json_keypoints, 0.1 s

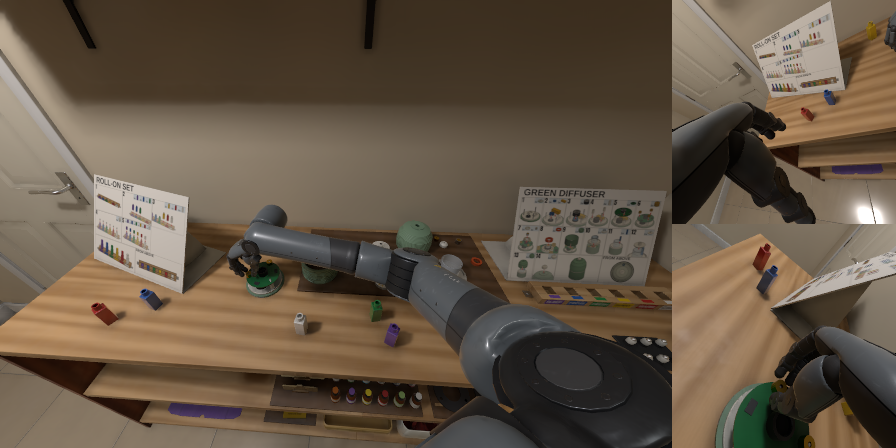R 657 8 65, -1 -1 -100, 61 80 -2, 18, tips 17 30 123, 25 65 124, 6 64 125, -13 40 67. L 427 427 292, 0 1 -100, -100 0 0, 96, tips 17 13 122, 29 -106 123, 6 -107 125, -18 -107 121. Base. Head -25 38. Camera 128 -38 612, 71 -33 -62, -43 -90 0
{"right": {"points": [658.8, 10.1, 185.0, 645.9, -6.8, 65.4, 669.1, 23.7, 64.7], "thumb": [16.6, 29.5, 123.5], "index": [25.1, 64.5, 124.4], "middle": [5.6, 64.3, 124.9], "ring": [-13.1, 40.0, 66.6]}, "left": {"points": [427.4, 425.8, 411.9, 368.9, 427.1, 292.2, 484.9, 427.0, 291.7], "thumb": [16.9, 12.7, 121.9], "index": [29.1, -106.0, 123.5], "middle": [5.6, -106.9, 124.6], "ring": [-18.0, -107.0, 121.0]}, "base": [0.0, 0.0, 0.000], "head": [-0.440, 0.667]}

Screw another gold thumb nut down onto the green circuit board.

{"right": {"points": [659.0, 9.2, 186.9, 654.2, -10.8, 67.0, 663.1, 27.2, 66.7], "thumb": [16.6, 29.4, 123.5], "index": [24.8, 63.9, 124.4], "middle": [5.6, 64.8, 125.0], "ring": [-13.1, 39.9, 67.1]}, "left": {"points": [427.6, 426.7, 411.6, 369.0, 427.9, 291.9, 485.0, 427.8, 291.3]}, "base": [0.0, -0.1, 0.000], "head": [-0.438, 0.667]}
